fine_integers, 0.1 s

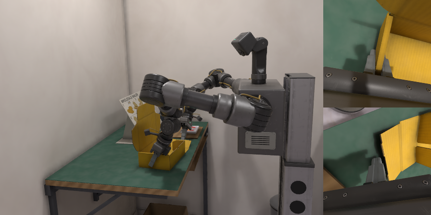R 450 -258 21, 11 49 -86, 9 86 50, 0. L 516 134 26, 47 -4 -88, -9 -100 0, 9. Base. Camera 98 1395 553, 27 -94 -20, -96 -27 -4
45047,-25754,2090,1699,29529,7880,0,51587,13420,2578,30258,-1352,7615,901,0,0,0

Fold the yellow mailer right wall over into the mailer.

45514,-23776,2668,1810,28649,10109,27,52062,13343,1653,30177,-1159,8012,469,-1,-1,1
